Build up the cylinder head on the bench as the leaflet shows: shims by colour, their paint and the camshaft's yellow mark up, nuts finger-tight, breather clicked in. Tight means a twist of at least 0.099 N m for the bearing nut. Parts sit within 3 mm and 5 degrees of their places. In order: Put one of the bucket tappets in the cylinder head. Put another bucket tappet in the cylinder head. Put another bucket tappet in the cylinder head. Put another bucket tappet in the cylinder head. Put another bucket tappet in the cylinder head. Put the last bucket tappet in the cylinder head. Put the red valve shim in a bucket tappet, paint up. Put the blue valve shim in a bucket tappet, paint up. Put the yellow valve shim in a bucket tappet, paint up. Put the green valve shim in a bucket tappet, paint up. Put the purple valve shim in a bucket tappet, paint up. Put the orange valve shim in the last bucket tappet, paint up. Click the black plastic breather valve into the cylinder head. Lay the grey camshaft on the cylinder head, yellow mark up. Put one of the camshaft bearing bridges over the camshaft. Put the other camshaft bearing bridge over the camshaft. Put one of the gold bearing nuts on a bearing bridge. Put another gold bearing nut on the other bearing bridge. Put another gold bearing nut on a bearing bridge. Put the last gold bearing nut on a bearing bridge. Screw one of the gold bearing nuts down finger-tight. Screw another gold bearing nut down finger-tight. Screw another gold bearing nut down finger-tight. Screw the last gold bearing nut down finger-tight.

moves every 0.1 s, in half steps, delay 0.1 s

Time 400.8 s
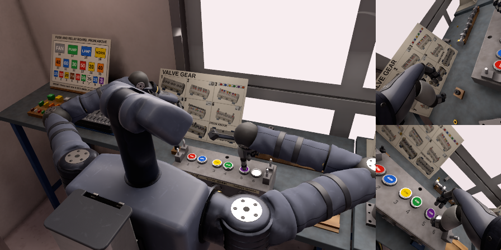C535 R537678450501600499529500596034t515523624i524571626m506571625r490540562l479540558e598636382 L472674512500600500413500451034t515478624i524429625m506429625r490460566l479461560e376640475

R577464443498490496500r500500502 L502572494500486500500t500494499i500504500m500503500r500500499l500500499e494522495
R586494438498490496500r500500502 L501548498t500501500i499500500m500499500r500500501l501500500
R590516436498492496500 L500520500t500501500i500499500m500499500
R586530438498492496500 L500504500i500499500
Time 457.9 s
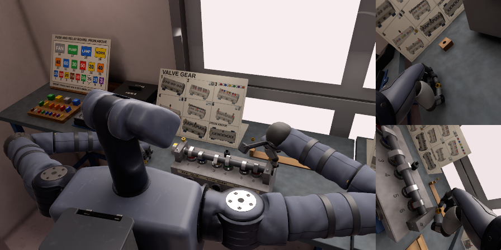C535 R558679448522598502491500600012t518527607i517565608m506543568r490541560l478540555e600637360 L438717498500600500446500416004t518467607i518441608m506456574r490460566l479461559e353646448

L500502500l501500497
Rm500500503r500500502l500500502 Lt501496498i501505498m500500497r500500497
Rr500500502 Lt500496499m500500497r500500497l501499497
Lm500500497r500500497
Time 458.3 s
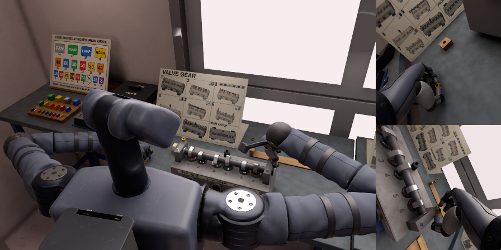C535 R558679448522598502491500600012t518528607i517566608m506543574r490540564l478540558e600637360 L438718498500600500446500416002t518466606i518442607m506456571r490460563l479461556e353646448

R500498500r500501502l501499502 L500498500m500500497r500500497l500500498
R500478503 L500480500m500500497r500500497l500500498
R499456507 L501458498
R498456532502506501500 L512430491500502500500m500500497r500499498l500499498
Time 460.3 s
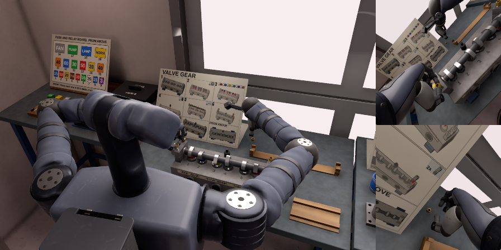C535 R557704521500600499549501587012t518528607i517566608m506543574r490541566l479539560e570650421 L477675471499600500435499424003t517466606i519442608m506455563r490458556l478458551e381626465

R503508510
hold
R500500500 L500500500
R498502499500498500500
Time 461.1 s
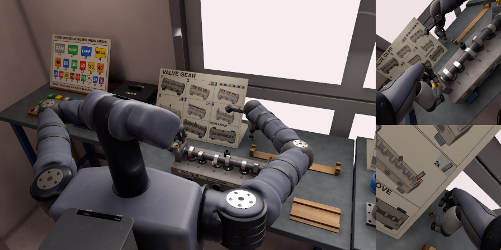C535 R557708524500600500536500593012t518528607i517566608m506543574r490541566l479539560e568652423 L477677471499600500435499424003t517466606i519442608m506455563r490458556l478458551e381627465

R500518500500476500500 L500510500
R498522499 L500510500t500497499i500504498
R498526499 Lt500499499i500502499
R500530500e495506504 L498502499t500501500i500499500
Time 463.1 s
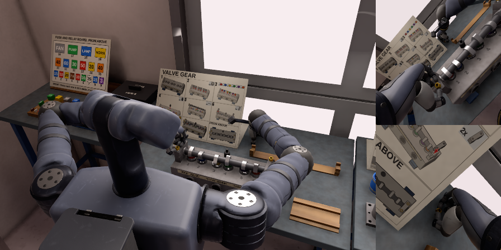C535 R557718524500600501522499597002t518534606i519558608m507543568r491540561l479539555e568657422 L477679471499600500435499424011t517471606i517434608m507456574r490459566l478461560e381628465

R499454494t500503498m500500497r500501497l500500498 L500476500500504500500i500502500
R499428479500494500500 L500480500500516500500i500501500
R497412458500486500500m500501497r500501498l500501498 L498490499500530500500t500498499i500503499m500500498r500500498l501500498
R496414436500482500500 L498496499500536500500t500501500i500501500m499500500r500501500l501500500
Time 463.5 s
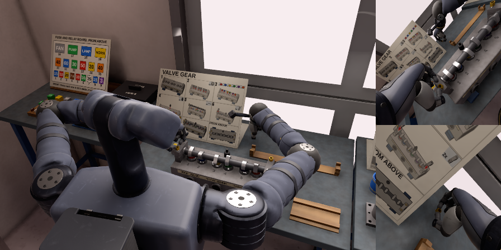C535 R557707520501600501519499598002t518534606i519558608m507544565r490541558l479539553e572653419 L477676471499600500429499429008t517469606i518437608m507456574r490459566l478461560e380627465

R496420421499482502500e562462439 L500498500500538500500t500498499i500503499m500500499r500500499l500500499
R494430412499480502500i501495497m500501499r499501499l500501499 L500498500500538500500t500500501i500500501m500500501r500500501l500500501
R495436408499480502500 L500498500498538499500t500497499i500502499m500500499r500500499l500500499
R493442404497480500500 L500498500500538497500t500500501i500500501m500500501r500500501l500500501e489502494
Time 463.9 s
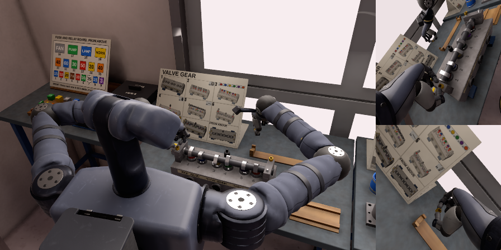C535 R556690503500600501505499600003t518534606i519558608m507545563r490542556l478541551e585646406 L477675471499600500412499452006t517468606i518439608m506457573r490460565l479461559e376628463

R494448400497480500500 L500498500501536498500
R493452398499482502500 L500498500500536500500
R494456397499482502500 L500500500500538500500
R493460394497480500500 L502500501500538500500
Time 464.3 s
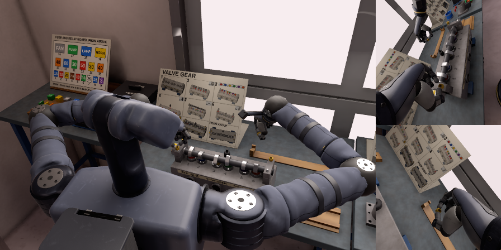C535 R554679482500600501492499600003t518534606i519558608m507545562r490542556l478541551e594642389 L477675471500600500402500478005t517468606i518438608m506457574r490460566l478461560e374629462

R492464393497480500500 L502498501500538500500
R492468393499480502500 L500498500500538500500
R493476391499480502500 L500498500500538500500
R493486388497480500500 L500498500500538500500
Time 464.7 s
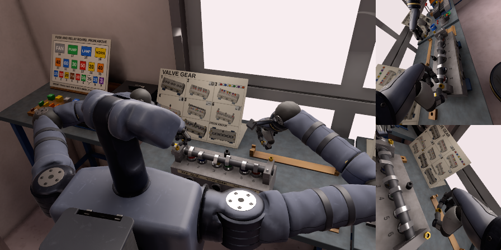C535 R553672459500600501478499597003t518534606i519558608m507545562r490542556l478541551e600639370 L477674471500600500400500507005t517468606i518438608m506457574r490460566l478461560e375633463

R492498393497482500500 L502500501500538500500
R494516417499486502500 L500500503500538500500
R497532445499492502500 L500500503500536500500
R499526472 L507506508500524500500
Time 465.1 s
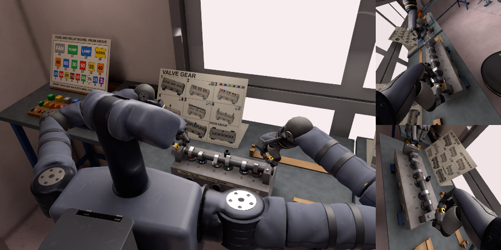C535 R552673439500600501467499594003t518534606i519558608m507545562r490542556l478541551e600636348 L478674471500600500406500535005t517468606i518438608m506457574r490460566l478461560e379636465

R499510492 L513510515e519500507
L509508512
L504502505500500500500
L500500500
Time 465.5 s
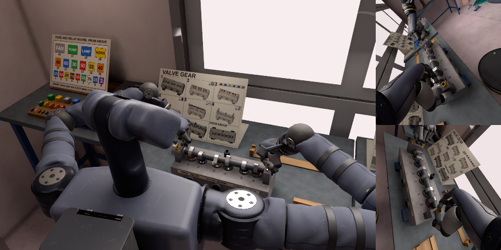C535 R552675436500600500466500594003t518534606i519558608m507545562r490542556l478541551e599636344 L479676474500600500409500542005t517468606i518438608m506457574r490460566l478461560e383637466

hold
hold
R504502501
R509504502
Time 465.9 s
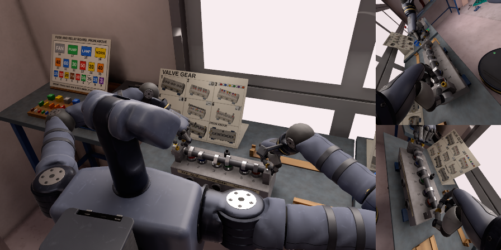C535 R552675436500600500466500594003t518534606i519558608m507545562r490542556l478541551e599636344 L479676474500600500409500542005t517468606i518438608m506457574r490460566l478461560e383637466

R508508503
R502512501500498500500t500502499r500501499l500501500
R500512500
R501512498
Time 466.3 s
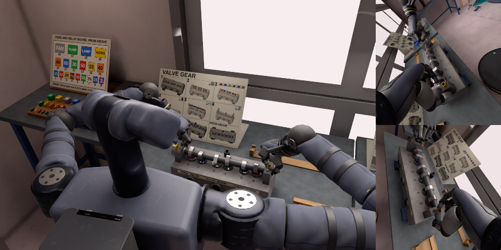C535 R553677437500600500465500594003t518534606i519558608m507545562r490542556l478542551e599636344 L479676474500600500409500542005t517468606i518438608m506457574r490460566l478461560e383637466

R500512500
R498510499i500496497
Rt500501500i500498500
Rt500499500i500501501
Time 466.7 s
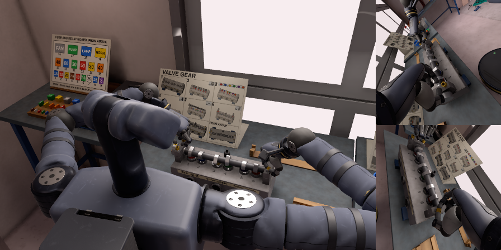C535 R553679437500600500465500594003t518534606i519557607m507545562r490543556l478542551e599636344 L479676474500600500409500542005t517468606i518438608m506457574r490460566l478461560e383637466

Rt500498500i500502501
Rt500496501i500503500
Rt500495500i500504499
Ri500506500m500499505r500499502l500499501
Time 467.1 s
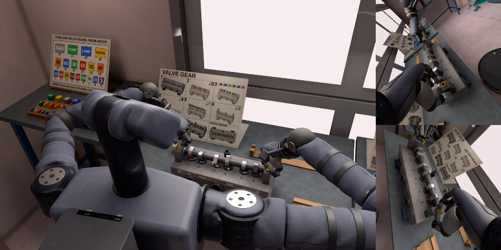C535 R553679437500600500465500594007t518530607i519560608m507545562r490543556l478542551e599636343 L479676474500600500409500542005t517468606i518438608m506457574r490460566l478461560e383637466

Ri499505500m500499506r500498506l501497503
Rm500500506r500499504l501498506
Rt500501500m500500506r500499507l501499503
Rm500499505l500500502
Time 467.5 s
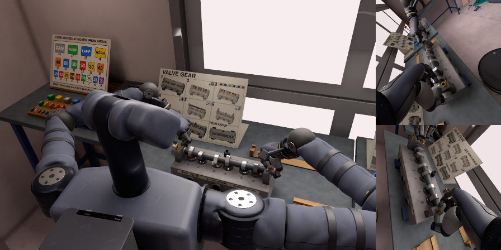C535 R553679437500600500465500594013t518528606i518566608m507545569r490541560l478540555e599636343 L479676474500600500409500542005t517468606i518438608m506457574r490460566l478461560e383637466

Rm500499504r500499504l500500502
R503500500498504506500r500500502
R504500498496506512500
R506500499496508515500l501500502
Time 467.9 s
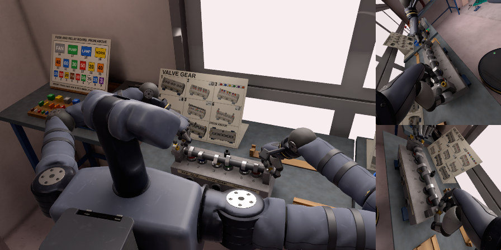C535 R553679437497600499467500594011t518528606i518566608m507543574r490540565l478540557e599636343 L479676474500600500409500542005t517468606i518438608m506457574r490460566l478461560e383637466

R507502501496508515500
R504502501495506514500
R504502501495504514500
hold
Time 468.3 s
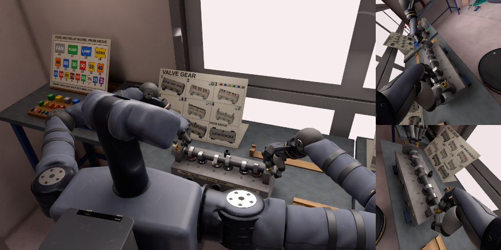C535 R554680437486599496472500596011t518529606i518566608m507543574r490540566l479540559e598636342 L479676474500600500409500542005t517468606i518438608m506457574r490460566l478461560e383637466

R501502498499502504500
hold
R500500500t499503500i500496500
Rt500505500i501495500
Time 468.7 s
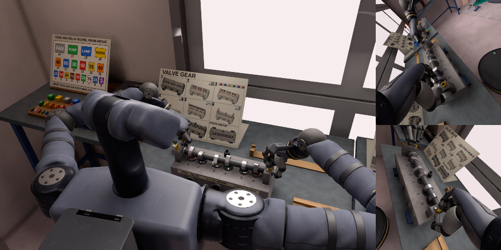C535 R554680436483598496473500596011t518529606i518566608m507543574r490540566l479540559e598635341 L479676474500600500409500542005t517468606i518438608m506457574r490460566l478461560e383637466

Ri501495500
Ri500495500
Ri500495500
Rt500497499i500499499
Rt500500499i501498498m500500499r500500499l500500499
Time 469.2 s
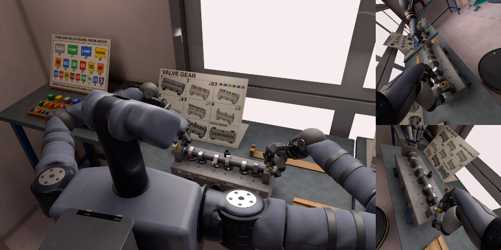C535 R554680436483598496473500596003t518533607i518559609m507543574r490540566l479540559e598636341 L479676474500600500409500542005t517468606i518438608m506457574r490460566l478461560e383637466

Rt500502498i501498497m500500497r500500497l500500497
Rt500503499i500496499
Rt500503499m500500497r500500497l501500498
Rm500500497r500500497l501501498
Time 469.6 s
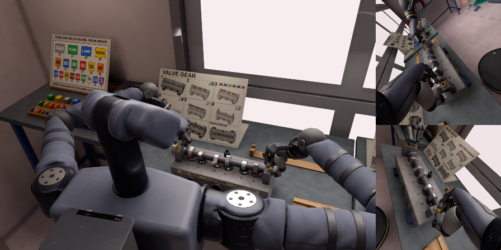C535 R554680437483598496473500596003t518533605i519558607m507543571r490540563l478540557e598636341 L479676474500600500409500542005t517468606i518438608m506457574r490460566l478461560e383637466

Rm500500497l500501498
Ri501497499m500500497r500501497l500501498
hold
hold
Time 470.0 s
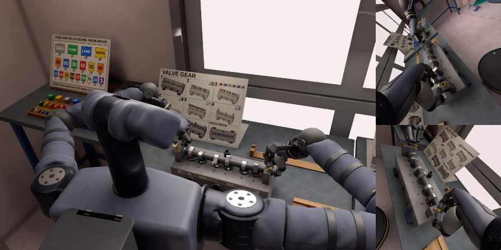C535 R554679437483598496473500596002t518534606i518558607m507544567r490540560l478541554e598636341 L479676474500600500409500542005t517468606i518438608m506457574r490460566l478461560e383637466

hold
R500482500
R503460500500500497500
R516454505503498487500t500501499m500501499r500501499l500500499
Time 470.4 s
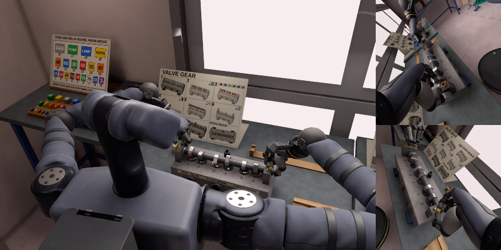C535 R554678437483598495473500596002t518534606i519558608m507544567r490541559l479541553e598635341 L479676474500600500409500542005t517468606i518438608m506457574r490460566l478461560e383637466

R531464512507498478500t500499500i500498499m500501500l501500500
R542488515509498472500r500500501
R547512514510498467500m500500501l500499501
R547528514510498465500t500502499i500497499m500499501l500499501
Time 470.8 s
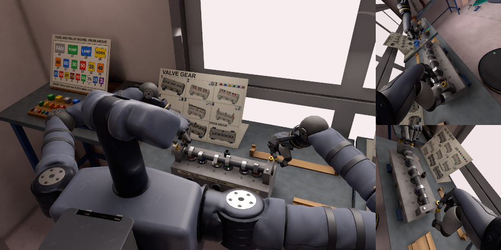C535 R561671439497600500472500596003t518533606i519557608m507544566r490542559l479541553e599635343 L479676474500600500409500542005t517468606i518438608m506457574r490460566l478461560e383637466

R545536514511498466500
R540540513511498466500m500500501
R539542512511498466500
R537544511511498466500
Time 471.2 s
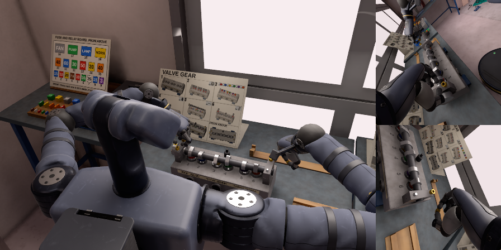C535 R571678442523597508470500595002t518534606i518557608m507544567r490541560l479540554e599636342 L479676474500600500409500542005t517468606i518438608m506457574r490460566l478461560e383637466

R537548511510498465500t500502499i501496498m500500499
R535550510511498463500t500503499r500501499l500501499
R534550511513498464500t500502499
R531552509511498466500t500503499m500500499
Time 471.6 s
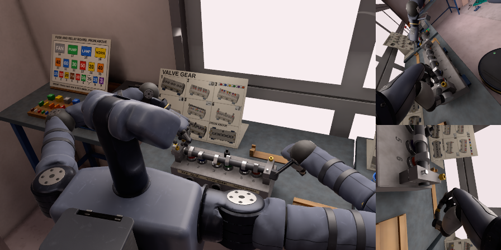C535 R581688445547587516468500595002t518534606i519557608m507544567r490541560l479540554e599637342 L479676474500600500409500542005t517468606i518438608m506457574r490460566l478461560e383637466

R528554509511498466500t499502499
R527558508513498464500t499503499r500500499
R524560508511498466500
R519564507510498470500t500503498e506522535
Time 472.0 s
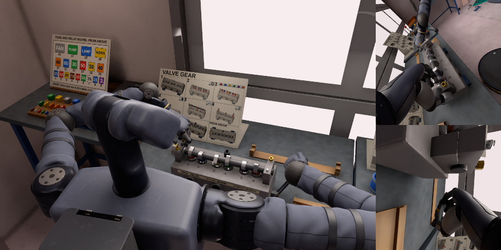C535 R588700447567571523467500594002t518534607i519557608m507544566r490542559l478541553e599640346 L479676474500600500409500542005t517468606i518438608m506457574r490460566l478461560e383637466

R514566505507498478500t500501499i500497498e502526534
R508554503504498485500m500500501r500500501e500524530
R501550498i500498499l500500501
R500526500i500499500m500500501r499500500l500500501
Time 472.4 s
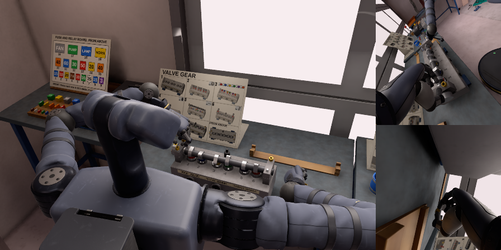C535 R591713449577557527466501594002t518534606i518557608m507544566r490542559l478541553e600645353 L479676474500600500409500542005t517468606i518438608m506457574r490460566l478461560e383637466

R500510500t500499500i500501500m500500499r500500499l500500499
Rt500497500i500502500m500500499l500500499
Rt500496500i500504500
Rt501495501i500505501
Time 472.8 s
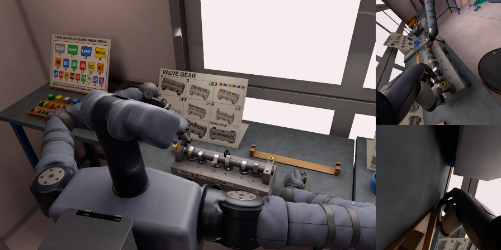C535 R591716449578556528466501594003t517533606i518558608m507544566r490542558l478541553e599647354 L479676474500600500409500542005t517468606i518438608m506457574r490460566l478461560e383637466

Rt500494502i499509501m500500504r500499503l501499502
Rt501495501i499509501m500500506r500499505l501499504
Rt501496500i499508501m499500506l500500503
R501504498m499500504r499500503l500500503
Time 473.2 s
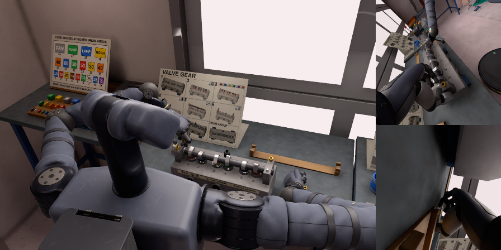C535 R591716449578557528466501594012t516527607i518565607m507544570r490541561l479540555e599647354 L479676474500600500409500542005t517468606i518438608m506457574r490460566l478461560e383637466

Rt501501500i499501500m500500503r500499503l500499503
R501500498t501502500i500498500m500500501
R500488500t501505499i501495499m500500497r500500499l501500499
R498474499499500502500r500500497
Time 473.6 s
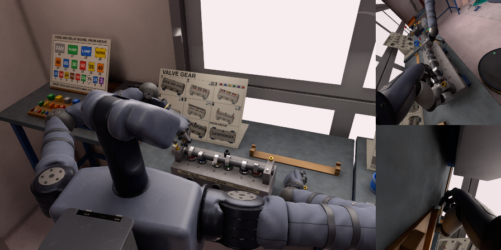C535 R591716449577557528466501594013t517527606i517567607m506543574r490540565l478539559e599647354 L479676474500600500409500542005t517468606i518438608m506457574r490460566l478461560e383637466

R501474498491494511500t500504499i500496499m500500497l501501497
R501486498486488522500t500498501i499502501m500500502r500500502l500500502
R503492500482484527500r500500502l500499502
R504494501482484527500r500500502l500499502 L500500500
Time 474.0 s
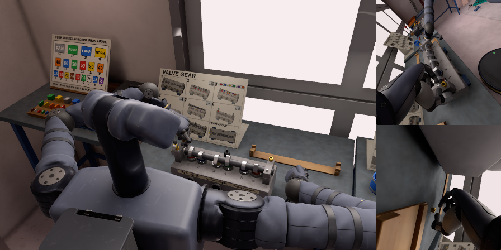C535 R591712448569567527460504592009t517530606i518564607m506543572r490540564l479540558e600643350 L479676474500600500409500542005t517468606i518438608m506457574r490460566l478461560e383637466

R504492501482484527500m500500502r500500501l500500501
R503492500481484528500r500500501
R503492500482484529500
R503494500482486529500
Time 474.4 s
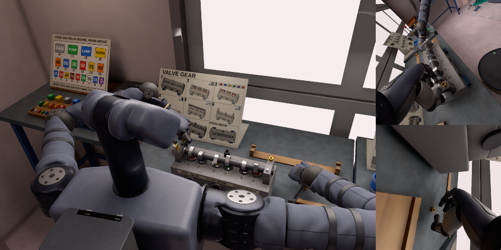C535 R591711448551582524448507585012t517528606i517566608m506543574r490540566l479539559e599640346 L479676474500600500409500542005t517468606i518438608m506457574r490460566l478461560e383637466

R503496502481486528500
R502496504481484528500
R502496501481482528500
R500494503484484528500
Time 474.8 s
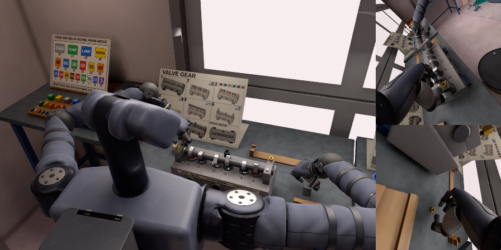C535 R592711449531594516438507578012t517528606i517566608m506543574r490540566l479539559e599639348 L479676474500600500409500542005t517468606i518438608m506457574r490460566l478461560e383637466

R500496503484484528500
R502496501481484528500
R502496501481484528500
R500494503483486525500
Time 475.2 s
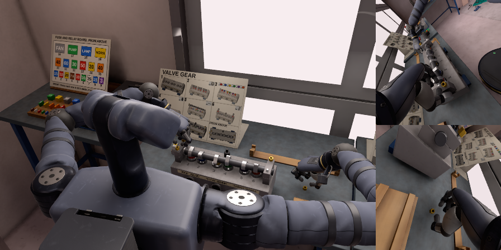C535 R591710449509599506428503569012t517528606i517566608m506543574r490540566l479539559e600641354 L479676474500600500409500542005t517468606i518438608m506457574r490460566l478461560e383637466

R494488501489490514500
R490480497496496505500
R491486495
R497494498
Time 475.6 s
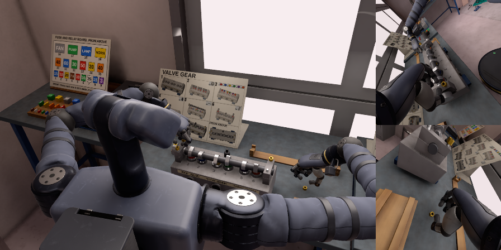C535 R590707448500600500424500564012t517528606i517566608m506543574r490540566l479539559e600642360 L479676474500600500409500542005t517468606i518438608m506457574r490460566l478461560e383637466

hold
hold
hold
hold
R502512501500496500500
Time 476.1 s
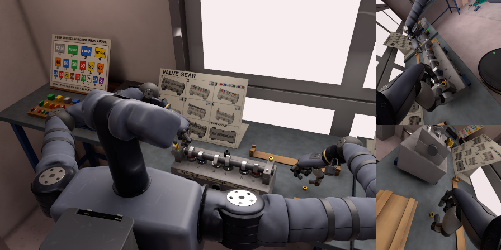C535 R589707448500600500424500565012t517528606i517566608m506543574r490540566l479539559e600642359 L479676474500600500409500542005t517468606i518438608m506457574r490460566l478461560e383637466

R505528504500492500500
R505538504500492500500
R503540502500492500500
R502534501
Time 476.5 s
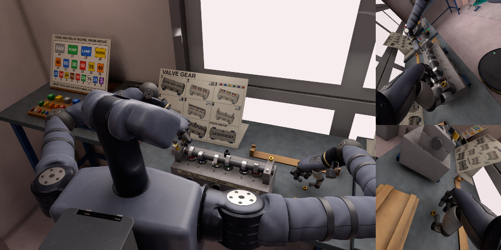C535 R590712449500600500421500561012t517528606i517566608m506543574r490540566l479539559e600644362 L479676474500600500409500542005t517468606i518438608m506457574r490460566l478461560e383637466

R500524500t500504500i501496500
R500512500500500500500t500505500i501495500
R500506500i501495500
Ri500495500
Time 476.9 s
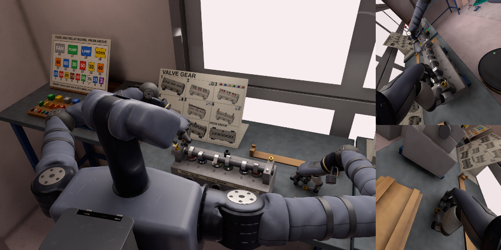C535 R591717449500600500420500559008t517531606i518563608m506543574r490540566l479539559e600646364 L479676474500600500409500542005t517468606i518438608m506457574r490460566l478461560e383637466

Rt500501500i500495500
Rt500502500i500495500
Rt500499500i500499500
Rt500501498i500498498m500500499r500500499l500500499
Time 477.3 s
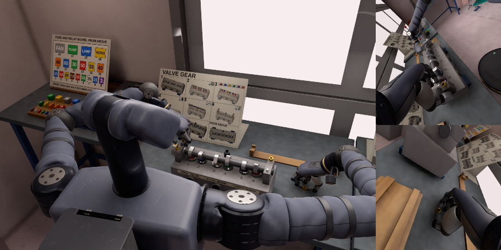C535 R590718449500600500420500559003t517533607i518558608m506543574r490540566l479539559e600646364 L479676474500600500409500542005t517468606i518438608m506457574r490460566l478461560e383637466

Rt501503497i501497497m500500497r500500497l500500497
Ri501497498l501500497
Rt501504499i501496499m500500497r500500497
Rm500500497r500500497l501501498
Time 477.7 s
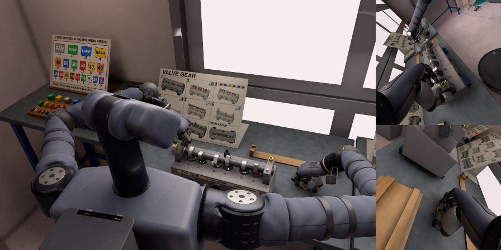C535 R591718449500600500420500559002t518534605i519558607m506543572r490540563l479539557e600646364 L479676474500600500409500542005t517468606i518438608m506457574r490460566l478461560e383637466

Rm500500497l500500498
R500496500i500495498m500500497r500500497l500500498
R500476500m500500497r500500497l500500498
R498450499
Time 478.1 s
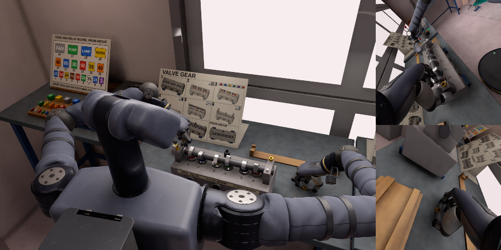C535 R591717449500600500420500559002t518534606i519558608m506543568r490540560l479540554e600646364 L479676474500600500409500542005t517468606i518438608m506457574r490460566l478461560e383637466

R492422497500502500500m500500497r500501498l500501498
R486400495e504466478
R476394492500502500500e503466477
R463396489500504500500t499503498m500501498r499501499l500501499e500478474
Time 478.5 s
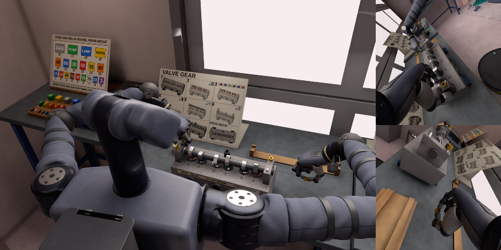C535 R589702448500600500420500560002t518534606i518557608m506543564r491541558l479541552e600641360 L479676474500600500409500542005t517468606i518438608m506457574r490460566l478461560e383637466

R449404484499504502500
R437412480
R423426476500502500500m500501500r500502499
R412438473500504500500
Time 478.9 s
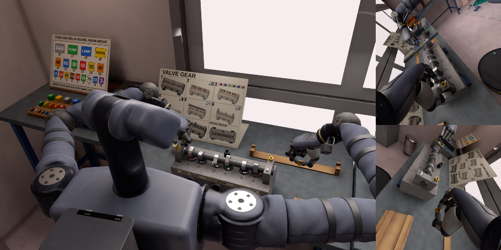C535 R579681445500600500421500562002t517534606i518558608m506544563r490541557l478542551e600637354 L479676474500600500409500542005t517468606i518438608m506457574r490460566l478461560e383637466

R404458471499504502500
R404480471499504502500
R423508476
R447526484
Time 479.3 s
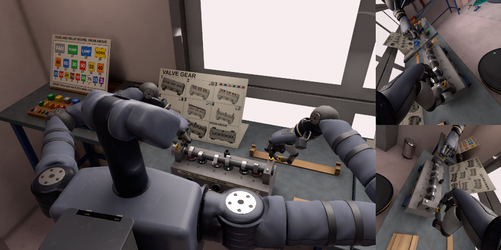C535 R559671439500600500423500564002t517534606i518558608m506545563r490543556l478542551e600636351 L479676474500600500409500542005t517468606i518438608m506457574r490460566l478461560e383637466

R473522492
hold
hold
hold
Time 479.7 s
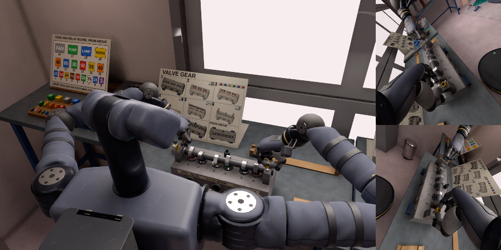C535 R552675437500600500423500564002t517534606i518558608m506545563r490543556l478542551e600636350 L479676474500600500409500542005t517468606i518438608m506457574r490460566l478461560e383637466

R501508498
R501516498
R501516498
R500512500
